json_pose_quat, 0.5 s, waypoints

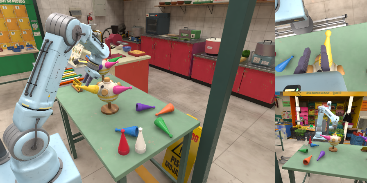R 390 279 1063, -54 12 -83, 0 99 14, 30. Camera 94 -589 1421, 55 71 -44, 79 -62 -1
{"arm": {"position": [0.390, 0.279, 1.063], "rotation": [0.280, 0.019, -0.957, -0.070], "gripper": 0.030}}

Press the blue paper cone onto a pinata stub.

{"arm": {"position": [0.395, 0.191, 1.028], "rotation": [0.122, 0.374, -0.918, 0.059]}}
